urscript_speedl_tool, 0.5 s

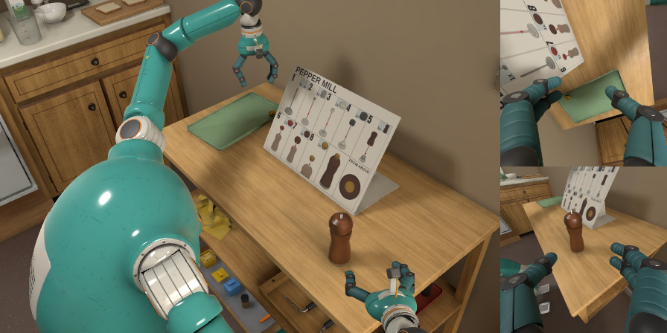R 189 804 600, -6 37 93, 100 0 6, 80, tips 0 -49 146, 12 48 147, -12 48 147. L -38 698 1258, 2 100 -1, -98 1 -19, 65, tips 0 41 145, 12 -41 146, -12 -41 146. Base. Camera 960, -5 64 77, 100 8 0

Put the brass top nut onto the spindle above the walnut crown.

speedl(in_tool([-0.023, -0.026, 0.111, 0.00, 0.00, 0.00]), a=5) # right
rq_move(93) # right
set_thumb([0.000, 0.000, 0.000]) # right
set_index([0.000, 0.000, 0.000]) # right
set_middle([0.000, 0.000, 0.000]) # right
speedl(in_tool([-0.215, -0.076, 0.153, 0.01, 0.00, -1.13]), a=5) # left
rq_move(122) # left
set_thumb([0.000, 0.000, 0.000]) # left
set_index([0.000, 0.000, 0.000]) # left
set_middle([0.000, 0.000, 0.000]) # left
set_base([0.000, 0.000, 0.000])
